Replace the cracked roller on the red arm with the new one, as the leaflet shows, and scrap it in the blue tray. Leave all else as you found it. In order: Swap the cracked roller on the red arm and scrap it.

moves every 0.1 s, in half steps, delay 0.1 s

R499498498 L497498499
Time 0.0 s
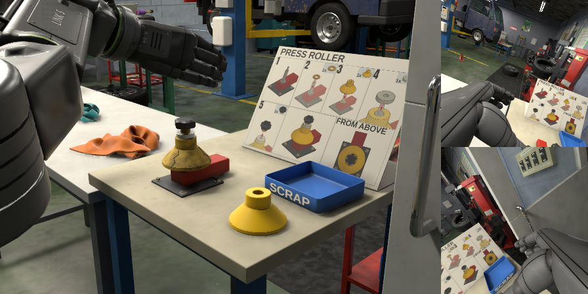C519 R489520420519542589596508475080t513490603i518589604m503590605r489590602l476588586e461518315 L409510517583547471466503406081t513510603i518411604m503411605r489410602l476412586e305537509

B504502500
B515508500
R499500503 L501502502 B528515500
B539521500
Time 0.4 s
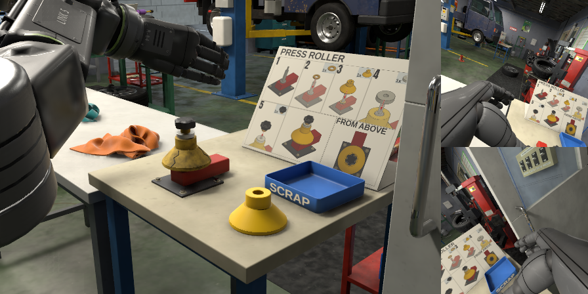C519 R490520423520541589596508475080t513490603i518589604m503590605r489590602l476588586e462518318 L410509520583547471466503406081t513510603i518411604m503411605r489410602l476412586e306537511

B545524500
B547525500
B544524499
B536519499
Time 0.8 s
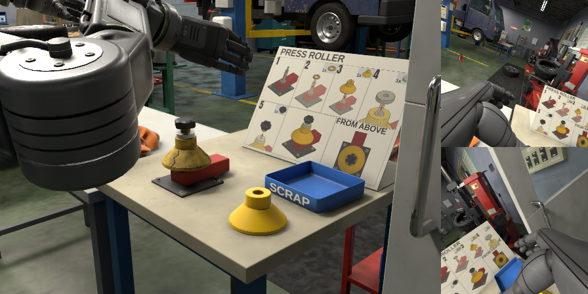C519 R501521446519542588596509475080t513490603i518589604m503590605r489590602l476588586e471518337 L421511543583547471466502406081t513510603i518411604m503411605r489410602l476412586e315537531

B523512500
B510505500
hold
hold
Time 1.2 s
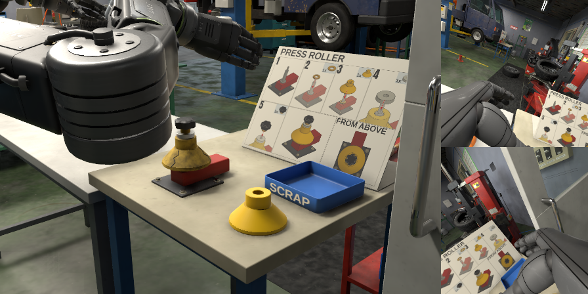C519 R505520454520542588596509475080t513490603i518589604m503590605r489590602l476588586e476518347 L425510551583547471465502406081t513510603i518411604m503411605r489410602l476412586e320537542

hold
hold
hold
hold
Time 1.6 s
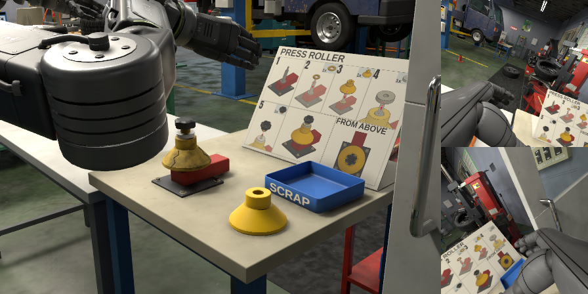C519 R505520453520542589596509475080t513490603i518589604m503590605r489590602l476588586e476518348 L425510550583547471466503406081t513510603i518411604m503411605r489410602l476412586e321537542

hold
hold
hold
hold
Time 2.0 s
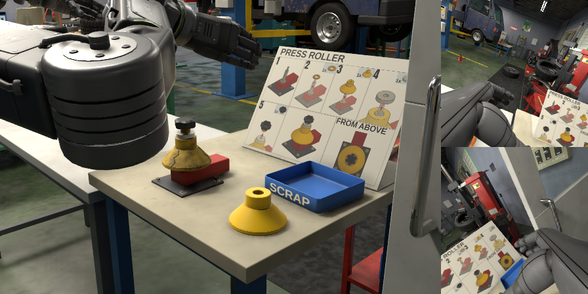C519 R504520453520542589596508475080t513490603i518589604m503590605r489590602l476588586e476518348 L425510550583547471466503406081t513510603i518411604m503411605r489410602l476412586e320537542

R500500500
hold
Ri499500500m500494500r500499500
R496498497i497500500m500472495r500483501l501493503
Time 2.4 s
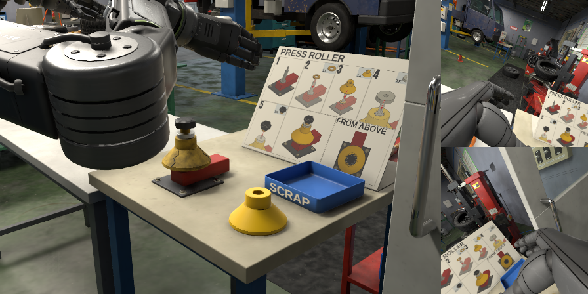C519 R505520453520542589596509475080t513490603i518589604m503589605r489590602l476588586e476518348 L425510550583547471466503406081t513510603i518411604m503411605r489410602l476412586e321537542

Ri496500500m501453477r501456489l503469505
Ri496500500m502458464r502448464l506449488
Rm502478468r502466456l505456464
Rm501493482r501488469l504479461
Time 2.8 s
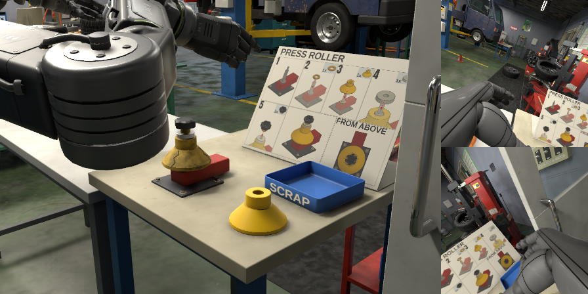C519 R504520453520542589596509475062t513490603i513589604m505540576r491537579l480542583e476518348 L425510550583547471466503406081t513510603i518411604m503411605r489410602l476412586e321537542

Rm500497493r500499487l500498477
Rm500500495r500500496l500501493
R498500501499498498500t500502501i500493502r500501497l500500498
R492506515494492492500t500508501i500491501
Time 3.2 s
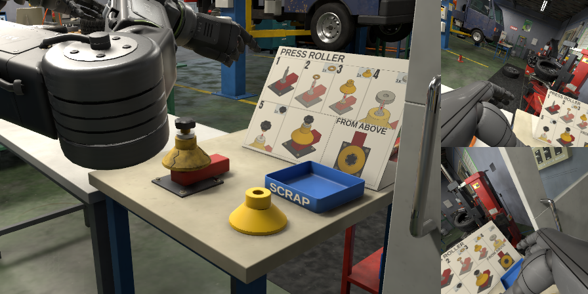C519 R504520453520542589596508475060t513489603i513589604m505536563r491533557l482533551e476518348 L425510550583547471466503406081t513510603i518411604m503411605r489410602l476412586e321537542

R484512530487482487500t500512501i500492501
R478518545481476480500t500511501i500495500
R474520551478472478500i500495500
R473522554477468476500t500503499
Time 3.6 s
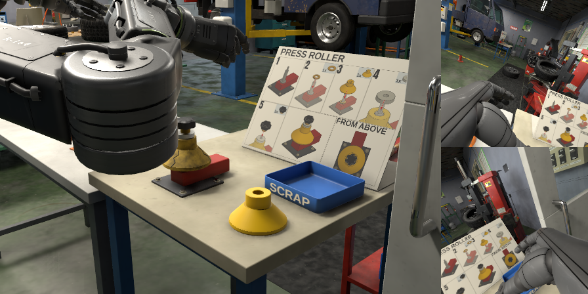C519 R502523459514548586599498485043t513502606i513578605m505537562r491534555l482533550e479521351 L425510550583547471466503406081t513510603i518411604m503411605r489410602l476412586e321537542

R472522552477468476500t500503500i501489500m500500499r500500499l501500499
R474522551477468476500t500497499i500499500m500499500r500499500l501500500
R473522549477468476500t500502500i500497500r500499500
R475522548477468476500t500500499i500505500r500500501
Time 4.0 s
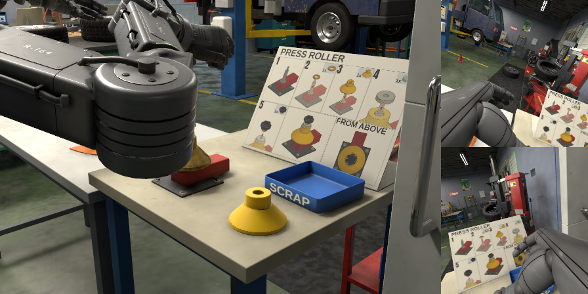C519 R497528469505559580598483506038t513503605i513572605m505537562r491533555l482533550e482525359 L425510550583547471466503406081t513510603i518411604m503411605r489410602l476412586e321537542

R475522548477468476500i500503500
R476522546477468476500e515502539
R478522545477468476500e515498539
R477522543477470476500e514498542
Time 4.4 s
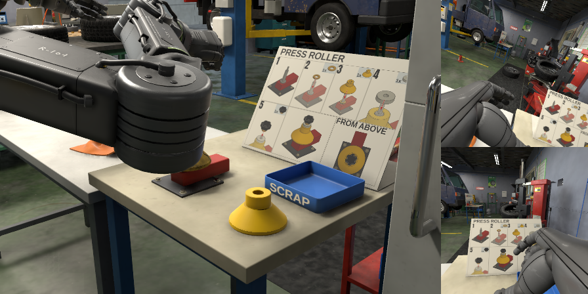C519 R493532478500570571591471529039t513504605i513575605m505536562r492534556l482533550e485527366 L425510550583547471466503406081t513510603i518411604m503411605r489410602l476412586e321537542

R477522543478468478500e513498540
R478522540478468478500
R479522539477468476500
R480522537477468476500
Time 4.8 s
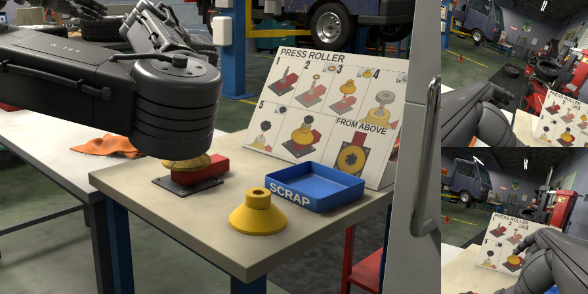C519 R489537485498580560579464551039t513504604i513575605m505536562r492534556l482533550e487526374 L425510550583547471466503406081t513510603i518411604m503411605r489410602l476412586e321537542

R482522536477470476500
R481522534477470476500
R480522532477468476500
R480522532477468476500
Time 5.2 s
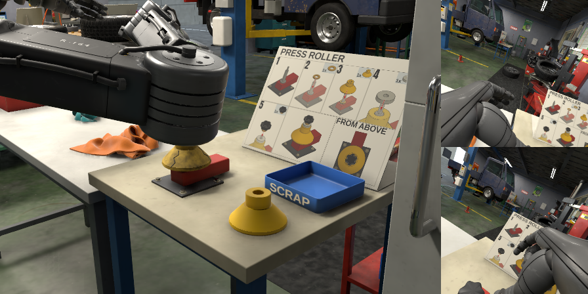C519 R486542492501588547561462570039t513504604i513575605m505536562r492534556l482533550e489525381 L425510550583547471466503406081t513510603i518411604m503411605r489410602l476412586e321537542

R482522531477468476500
R483524529477468476500
R486524525478470478500
R490514516486480485500e503484528
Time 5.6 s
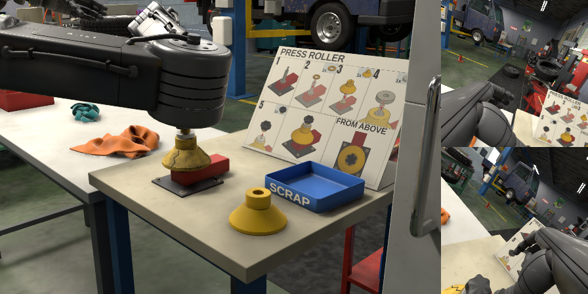C519 R483546497507594534540466585039t513504604i513575605m505536562r492534556l482533550e490523389 L425510550583547471466503406081t513510603i518411604m503411605r489410602l476412586e320537542

Re502490513
R497500499
hold
hold
hold
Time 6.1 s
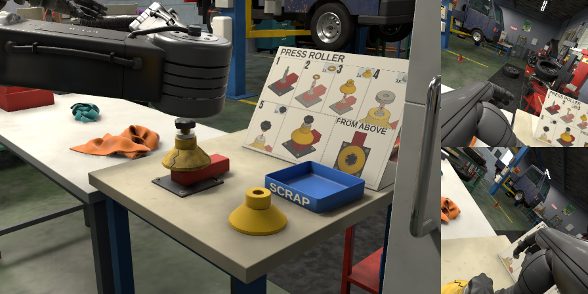C519 R482548499509595530533469589039t513504604i513575605m505536562r492534556l482533550e491521392 L425510550583547471466503406081t513510603i518411604m503411605r489410602l476412586e320537542

hold
R498498496
R497498495
hold
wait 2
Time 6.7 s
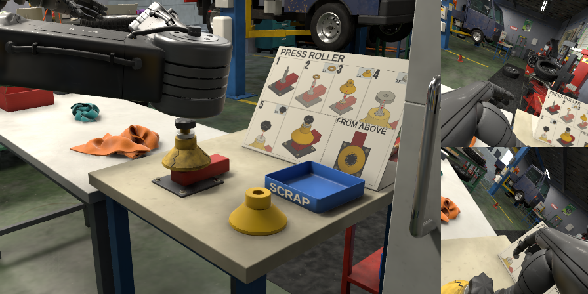C519 R482548499509595530533469589039t513504604i513575605m505536562r492534556l482533550e491521392 L425510550583547471466503406081t513510603i518411604m503411605r489410602l476412586e320537542

R499510503492500502500
R498522510482498504500
R498536514473498509500
R498546514469498509500
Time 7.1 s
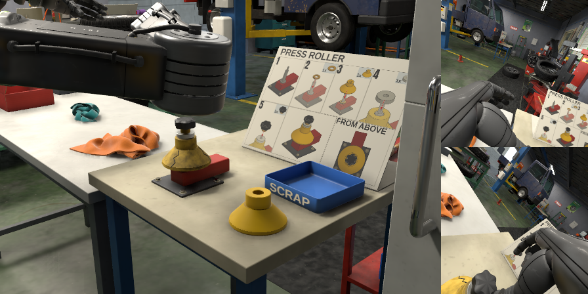C519 R482550500507597524533475591039t513504604i513575605m505536562r492534556l482533550e491521394 L425510550583547471466503406081t513510603i518411604m503411605r489410602l476412586e320537542

R497554513465498511500
R499556507465500511500
R499550503475500508500e495500538
R500540500
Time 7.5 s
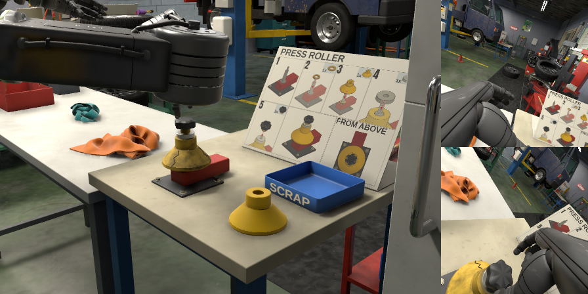C519 R482560502500600503533497594039t513504604i513575605m505536562r492534556l482533550e490520403 L425510550583547471466503406081t513510603i518411604m503411605r489410602l476412586e320537542

R499530498
R498522496
R498512496
hold
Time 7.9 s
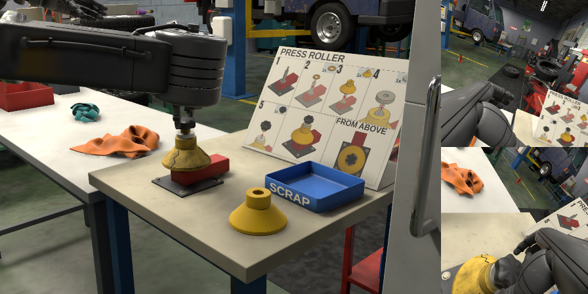C519 R482566502499600500533501594039t513504604i513575605m505536562r492534556l482533550e490521405 L425510550583547471466503406081t513510603i518411604m503411605r489410602l476412586e320537542

hold
hold
R499502498t500503500i500498500
Rt500508500i500492500
Rt500512500i500488500
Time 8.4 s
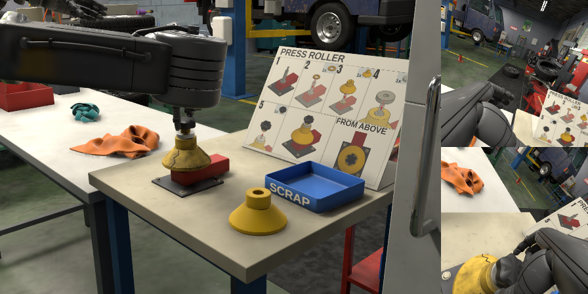C519 R481567502500600500533500594037t513505604i513573605m505536562r492534556l482533550e490522405 L425510550583547471466503406081t513510603i518411604m503411605r489410602l476412586e320537542

R500500496t500511500i500489500
Rt500500499i500499500
Rt501509499i501490499m500500498r500500498l500500499
Rt501519496i502479495m500500497l500500498
R501498497500494500500t501525495i502474493r500500497
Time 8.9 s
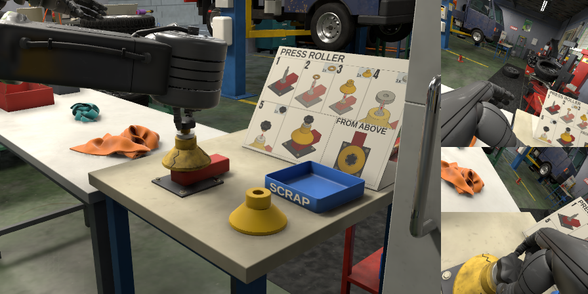C519 R481567502500600500533500594026t513512604i513566606m505536561r492534555l482533550e490522405 L425510550583547471466503406081t513510603i518411604m503411605r489410602l476412586e320537542

R499498498500470500500m500500497l501500498
R500498496500444500500t501528493i503472492r500500498l501500498
R500498496502426499500m500500497r500500498
R503498496502422499500r500500498l500500498
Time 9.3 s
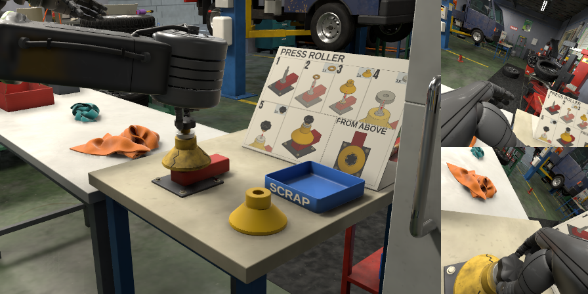C519 R481567502500600499512501599024t514513605i511564605m505536558r492534552l483533547e490522405 L425510550583547471466503406081t513510603i518411604m503411605r489410602l476412586e320537542

R503498496503444501500m500500497r500500498l500500498
hold
Rt499528492m500500498r500500498l500501498
hold
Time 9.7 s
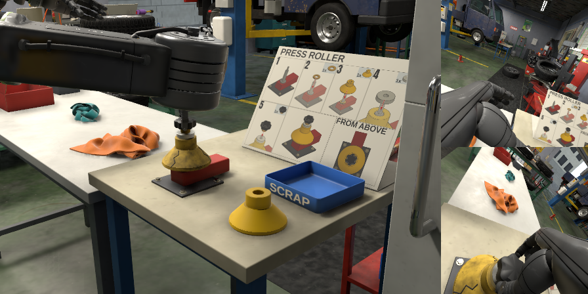C519 R481567502500600500482500598024t515513605i511564605m505536555r492533550l482533545e490522405 L425510550583547471466503406081t513510603i518411604m503411605r489410602l476412586e320537542

Rt498528492m500501499r500501498
R502498499t498521495i504479495
Rt499507499i501492499r500500501
R502496499t500499500i499500500m500499501
R500496496t500499500i499501500
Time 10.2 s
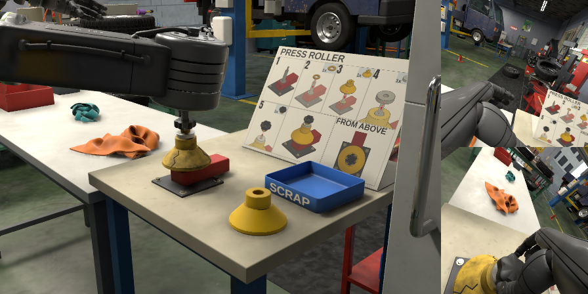C519 R481567502499600500482500598026t514513604i512565605m505537553r492534548l482534544e490522405 L425510550583547471466503406081t513510603i518411604m503411605r489410602l476412586e320537542

R497496490t500499500i500502500
R479496468500510500500t500499500i500502500
R463498445500520500500t500496500i500505500m500500501r500500501l500500501e507488452
R467498429500528500500t499492500i501508500m500500504r500500503l500498502
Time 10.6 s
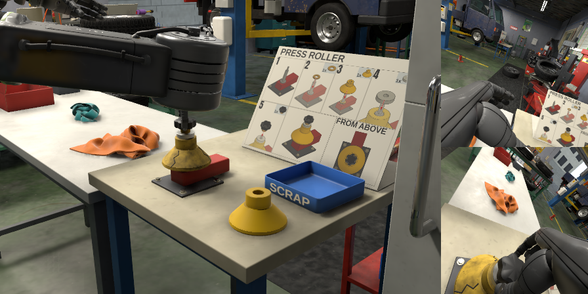C519 R481566500500600500483500599030t515511605i511570605m505536554r492534549l482534544e490522403 L425510551583547471466502406081t513510603i518411604m503411605r489410602l476412586e320537542

R490498427500530500500m500500505r500500503l500499504
R521498440500532500500t498496500i501497500m500500505r500500503
R548500462498532501500i499493500m500501504r500501503
R561500496498534501500i496492500r500500502l500500501
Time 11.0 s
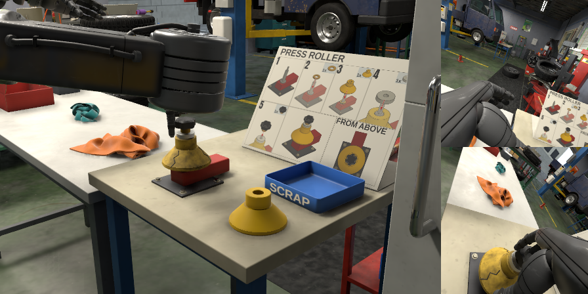C519 R477566489500600501500499600043t514503605i518582605m505536559r492533553l482533547e491521392 L424510550583547471466503406081t513510603i518411604m503411605r489410602l476412586e320537542

R556502528498534501500i493498500r500500502l500500501
R522504552500534500500i495507500m500500501l500500501
R481504561499532498500i496512500l501500502
R441502552499532498500i497515499
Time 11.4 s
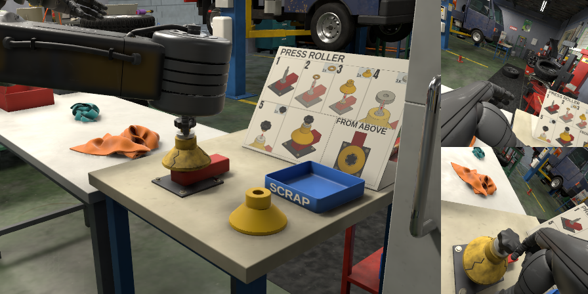C519 R486566490499600500520500598035t512503605i513564605m505537562r492534555l482533549e491521393 L425510549583548471465503406081t513510603i518411604m503411605r489410602l476412586e321537542

R414498530499530498500i500511499
R415496496499530498500e497500530
R437496464500530500500i503493502e501490506
R478496446500530500500i502490502e506478481
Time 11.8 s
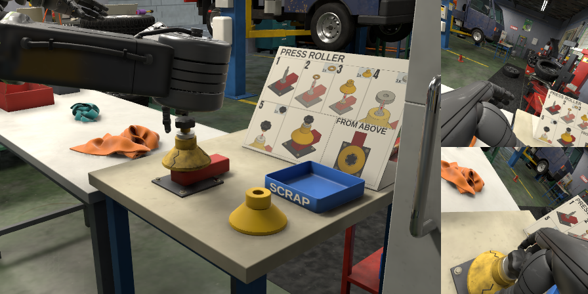C519 R475566497500600500539500592046t512503605i510586603m505537562r492534556l483533550e490522403 L425510551583547471466502406081t513510603i518411604m503411605r489410602l476412586e320537542

R514498444501530502500i501489502e507470470
R546500462498530501500i498489501e506466477
R561502487498532501500i497495500e504470498
R550502524498532501500t500501500i497502499e498472537
